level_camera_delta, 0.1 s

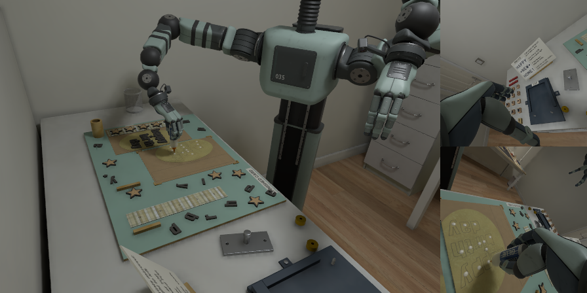R -139 490 911, 0 100 0, 80 0 -60, 21, tips 13 23 104, 18 56 105, 3 57 106, -10 51 102. L 315 237 524, 0 100 0, 52 0 85, 81, tips 13 10 103, 18 -89 104, 3 -89 105, -11 -90 102. Base. Camera 584, 2 50 86, 100 -5 0

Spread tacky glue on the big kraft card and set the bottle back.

R507497486500500500485t500508498i499494498m500498499r500501500 L500500500 B500500500
